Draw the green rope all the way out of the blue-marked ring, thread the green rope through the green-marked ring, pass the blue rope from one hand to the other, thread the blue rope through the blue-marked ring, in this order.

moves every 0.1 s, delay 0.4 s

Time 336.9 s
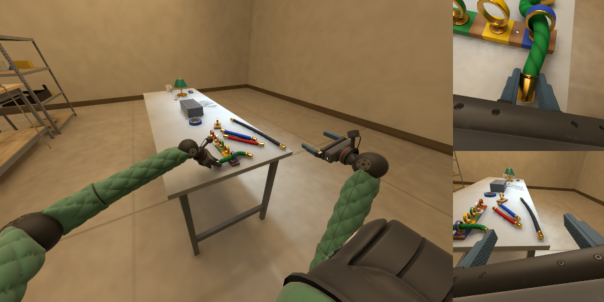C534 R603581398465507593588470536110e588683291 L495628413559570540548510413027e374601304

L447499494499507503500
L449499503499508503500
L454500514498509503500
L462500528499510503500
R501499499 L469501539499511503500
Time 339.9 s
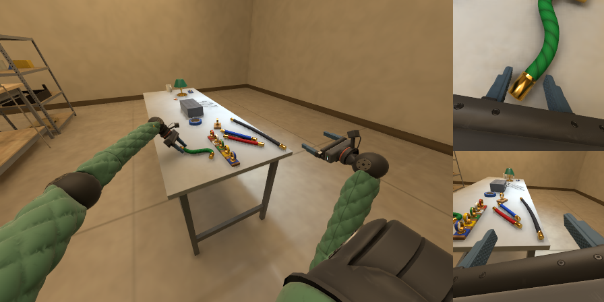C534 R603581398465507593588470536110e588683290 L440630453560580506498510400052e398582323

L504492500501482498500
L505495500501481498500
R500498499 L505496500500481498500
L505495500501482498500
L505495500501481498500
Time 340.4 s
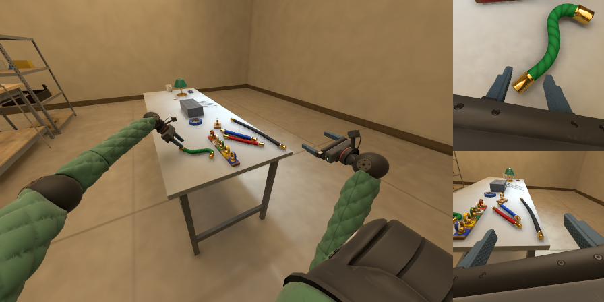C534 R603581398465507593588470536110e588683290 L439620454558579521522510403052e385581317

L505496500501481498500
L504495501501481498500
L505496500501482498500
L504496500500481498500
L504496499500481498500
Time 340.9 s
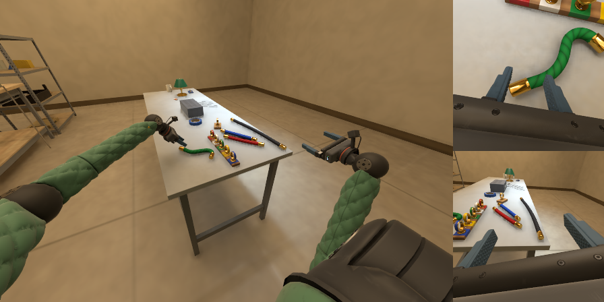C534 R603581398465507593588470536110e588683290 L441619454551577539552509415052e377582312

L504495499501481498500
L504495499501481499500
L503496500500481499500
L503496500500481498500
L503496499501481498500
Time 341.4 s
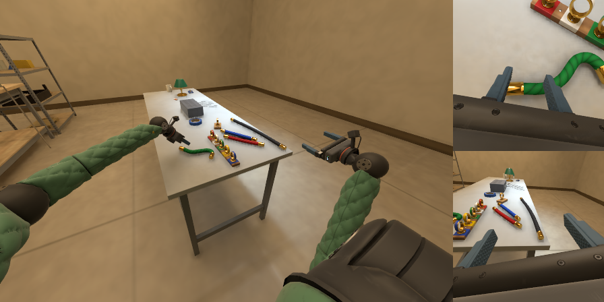C534 R603581398465507593588470536110e588683290 L444618455537575555578508437052e372579309

L503495498501481499500
L504496498501481499500
L504497498501481499500
L503498498501481499500
L503498498502481500500
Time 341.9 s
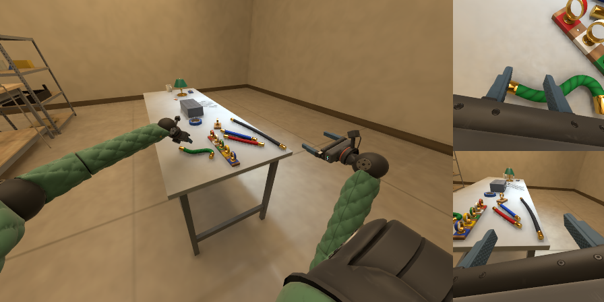C534 R603581398465507593588470536110e588683290 L445616455518573566595506468052e372575309

L502499498502481501500
L503499498502481501500e520501512
L502499498502481500500
L502499497502481500500
L503499497502480500500
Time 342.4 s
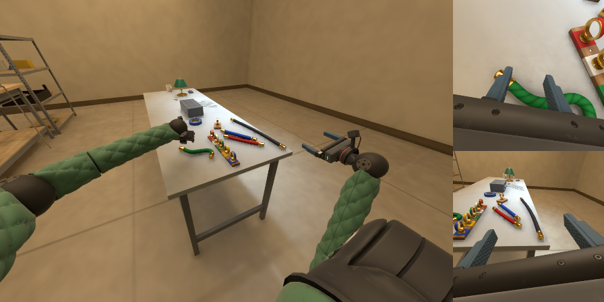C534 R603581398465507593588470536110e588683291 L447616455495572569600505502052e376575313

L503498497502480501500
L503498496501481501500
L503499496501481500500
L503498496502481500500e529499514
L504499496502481500500e529487515
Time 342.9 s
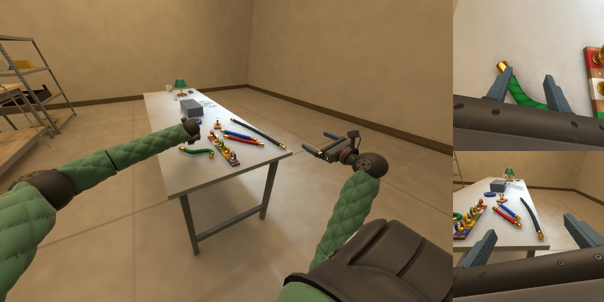C534 R603581398465507593588470536110e588683290 L449616454471569566593504537052e385576318

L503497495502481501500e531484516
L503498495501481501500
L504499495501481500500e535496513
L504499495502481500500e535491513
L503497495502481500500e536488513
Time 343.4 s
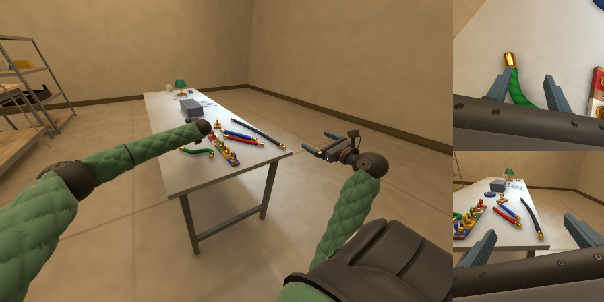C534 R603581398465507593588470536110e588683290 L450617453450568554575503566052e397573324

L504498494502481500500e537489512
L504498495501484500500e535494510
L503498496501489500500
L501498497500494500500
hold
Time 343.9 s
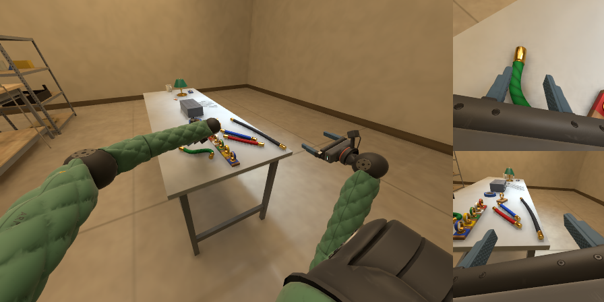C534 R603581398465507593588470536110e587683290 L452617451434566535548501588052e411567330

hold
L498499498
L494502496501505500500
L488505494501510500500
L483512493500512500500
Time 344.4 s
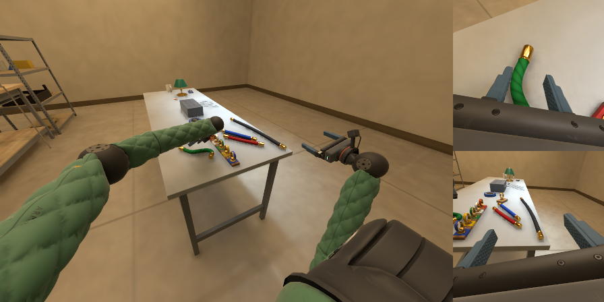C534 R602581398465507593588470536110e588683291 L453617450429566526535500594052e420564332

L483519494500512500500
L486524499
L489523503
L493519504500501500500
L493513502
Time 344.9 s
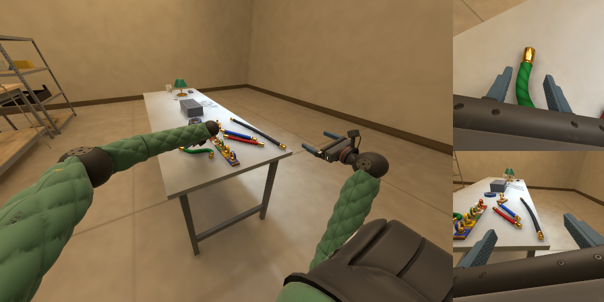C534 R602581398465507593588470536110e588683291 L448621448433565536547500588052e409565330

L495505500
hold
hold
hold
L500498499500500500460
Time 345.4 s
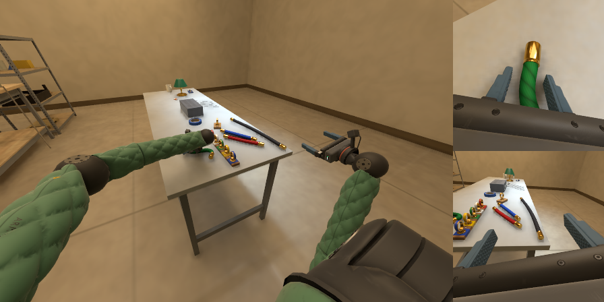C534 R602581398465507593588470536110e588683291 L443632450435565539551500586052e405571328

L500498499500500500460
L500498499500500500460
L500498499500500500460
hold
hold
L500497498
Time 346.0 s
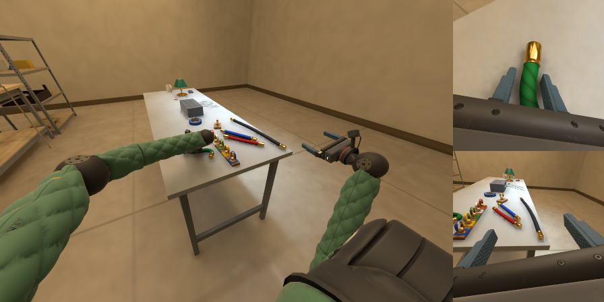C534 R603581398465507593588470536110e588683291 L443632450435565539551500586030e405571328

L500494498500502500500
L500489499500506500500
L500482499500511501500
L499476499500515501500
L500475498500518501500
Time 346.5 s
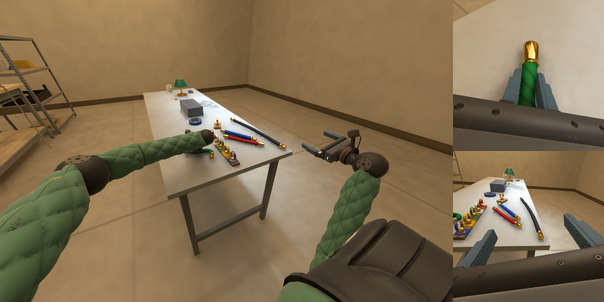C534 R603581398465507593588470536110e588683290 L443631450435565539552500585023e405570327

L500477497499519501500
L501482496499519502500
L501484496499519501500
L501485496500519501500
L501484495500519501500
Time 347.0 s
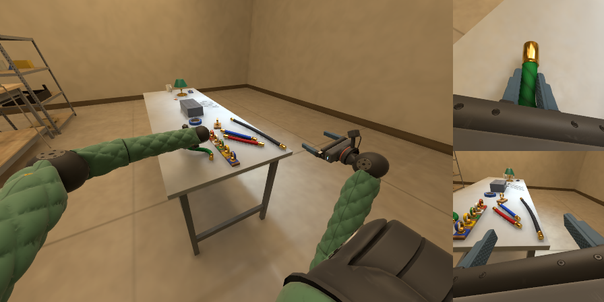C534 R603581398465507593588470536110e588683291 L443622450445564553571502570023e396564324

L501485494499519501500
L501484494499520501500
L501484494500519501500e480492488
L501485494500519501500e482491488
Re498500501 L501485494499520501500e484491488
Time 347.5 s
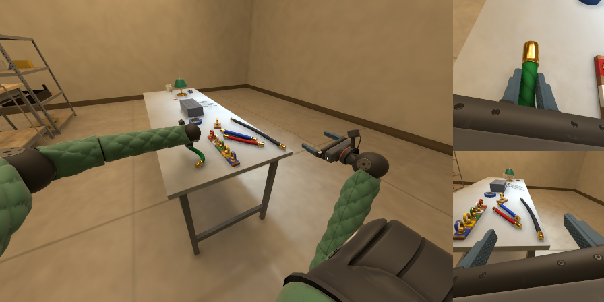C534 R603581398465507593588470536110e588683291 L444614448465564568591505542023e382558318

L502486493499520501500e485494489
L504490494500519501500e488496491
Re499499502 L506492495500519501500
L507498496501519501500
L509502496501519501500
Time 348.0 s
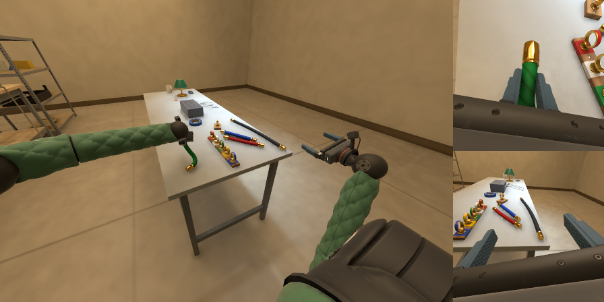C534 R603581398465507593588470536110e587683290 L445608446489564576599508508023e370552310

L511503497501520501500
L510503496501519501500e500496500
L510504495501519501500
L510503495501519501500
L510504495501520501500
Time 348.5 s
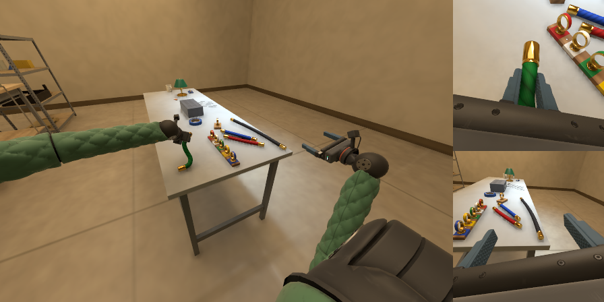C534 R603581398465507593588470536110e588683291 L450607444517564575595511470023e363550305

L510504495501520501500
L513505497501519501500
L517508498501519501500
L523512501502519501500
L527515504502519500500
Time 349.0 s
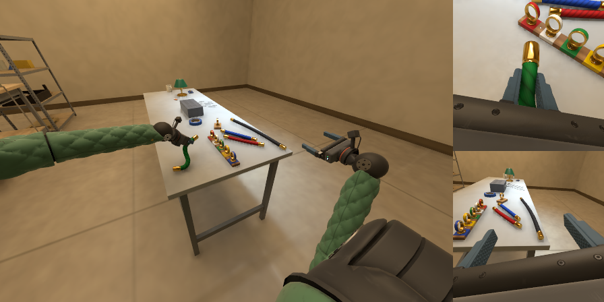C534 R603581398465507593588470536110e588683291 L455610442538563568580513442023e362547304

L530516506502518500500
L529515507502516500500
L522511505502512500500
L514506502502508500500
L506501500502504499500
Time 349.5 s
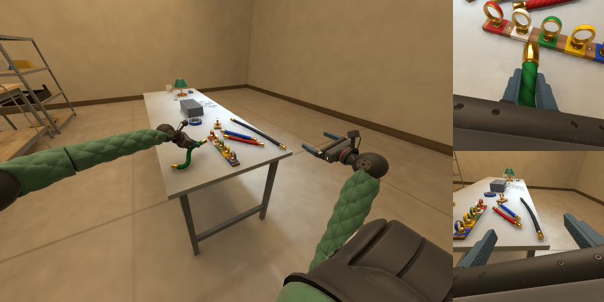C534 R603581398465507593588470536110e588683291 L466616444558563552556515419023e367563307

hold
L500498499500500500500
hold
hold
hold
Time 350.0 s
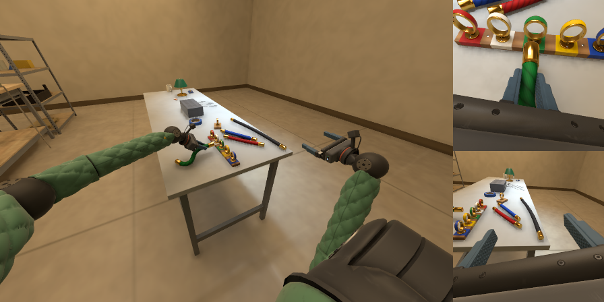C534 R603581398465507593588470536110e588683290 L474622446566561544542517411023e375577312

L503499500
L508500503
L516503506
L520503508
L520502508
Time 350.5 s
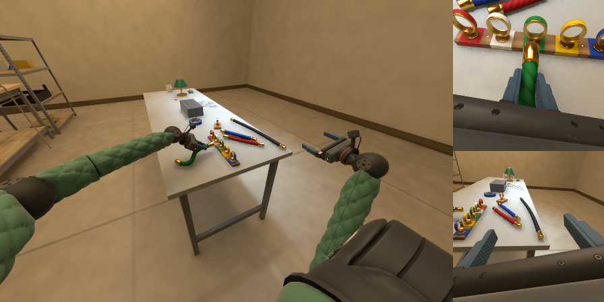C534 R603581398465507593588470536110e588683290 L474622446566561543543517411023e376577312

L518500508
L516499507
L515498507
L514497507
L514497507
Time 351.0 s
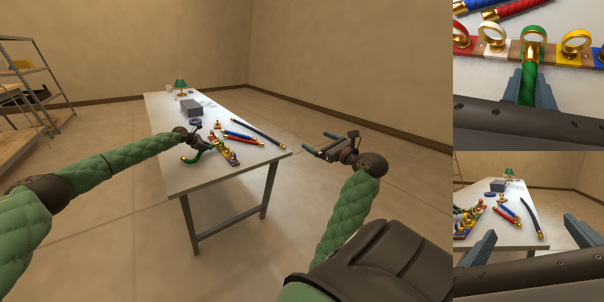C534 R603581398465507593588470536110e588683290 L483624450566561543542517411023e383578316

L513498506
L512499505
L509499503
L505498502
hold
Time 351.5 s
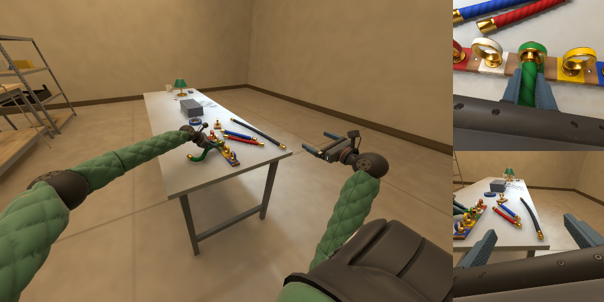C534 R603581398465507593588470536110e588683290 L491624454566561543542517411023e391578320

hold
hold
hold
L500498499500500500529
hold
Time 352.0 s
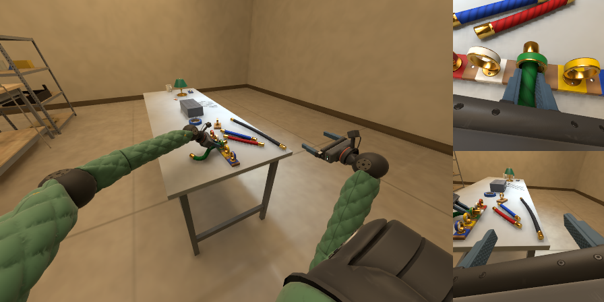C534 R603581398465507593588470536110e588683290 L494624456566561543543517411023e395579322

hold
hold
hold
hold
L498495497
L494490494
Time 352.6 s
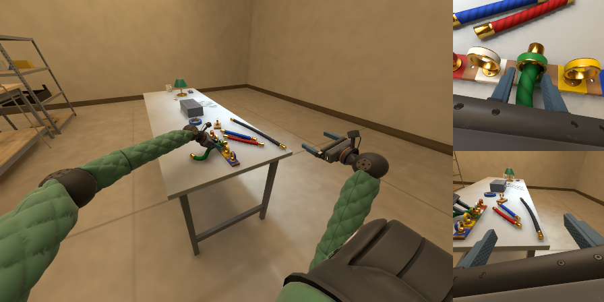C534 R603581398465507593588470536110e588683290 L494624456566562543542517411052e396579323

L488486489499497499500
L482487484498493498500e479485493
L478492479496488498500e473478490
L477498476494485497500e473475489
L477501474493483496500e473472486
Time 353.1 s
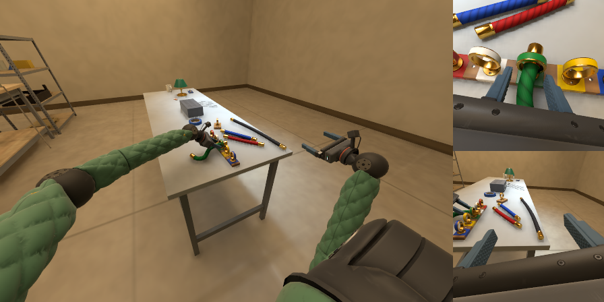C534 R603581398465507593588470536110e587683290 L493623456566561543543517411052e394578322

L477502474493482496500
L480502477494485497500
L485502482496489498500
L490501488497492499500
hold
